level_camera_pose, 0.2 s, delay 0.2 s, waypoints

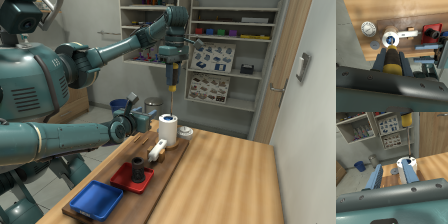R -65 300 631, 36 13 92, 93 1 -36, 46. L 24 205 697, 0 100 -1, -65 -1 -76, 29. Base. Camera 508, 1 43 90, 100 -3 0
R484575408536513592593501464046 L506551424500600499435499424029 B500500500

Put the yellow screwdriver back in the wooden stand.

R476566411536517592593501463046 L496551424500600499446499416018
